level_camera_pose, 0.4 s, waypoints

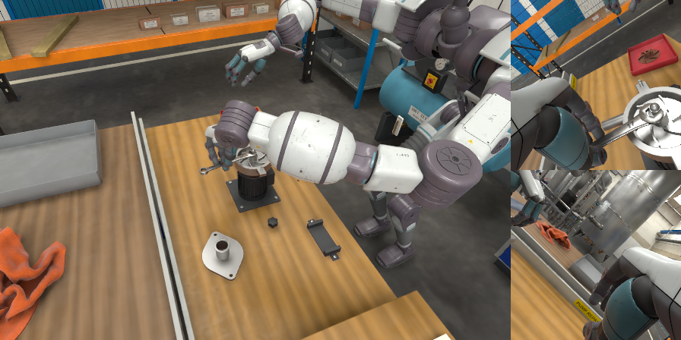R -48 570 1077, -45 89 -9, -75 -43 -51, 27, tips 21 34 153, 29 81 154, 5 82 155. L -84 637 718, -3 100 4, 54 5 -84, 10, tips 21 -42 153, 30 -72 154, 6 -73 154. Base. Camera 1528, 1 68 73, 100 -2 0
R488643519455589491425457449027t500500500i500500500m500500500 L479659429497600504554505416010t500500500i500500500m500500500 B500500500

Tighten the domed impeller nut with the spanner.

L477659433498600504544505410000t503482495i499511496m500504498
